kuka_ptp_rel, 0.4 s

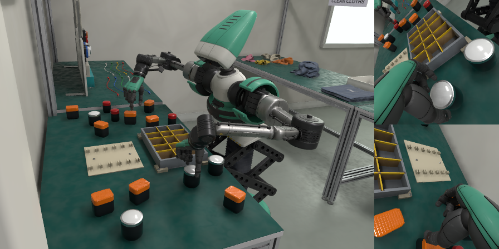R joints 124 75 -92 126 94 -64 14, 482 -182 120, 0 -1 -100, 77 64 -1, 36, tips 15 12 124, 15 82 125, 6 44 75, -10 40 66, -21 39 59. L joints 118 84 -95 102 128 -86 -77, 448 331 68, 1 0 -100, 9 100 0, 45, tips 15 -5 125, 15 -87 126, 6 -43 73, -10 -40 65, -21 -39 59. Torso joints 124. Camera 864 1050 590, -43 -81 -40, -89 45 5

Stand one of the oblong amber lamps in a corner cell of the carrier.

R: PTP_REL {A1 -5.04, A2 2.33, A3 2.04, A4 -13.84, A5 18.59, A6 -5.73, A7 -39.90}
R: GRIP(35.5)
L: PTP_REL {A1 -0.65, A2 0.22, A3 -0.18, A4 0.18, A5 -0.20, A6 0.62, A7 -0.52}
L: GRIP(34.5)
L: SET_thumb({thumb_x -0.1, thumb_y -2.4, thumb_z 0.0})
L: SET_index({index_x 0.0, index_y 8.7, index_z 0.3})
L: SET_ring({ring_x 0.0, ring_y 1.0, ring_z 0.7})
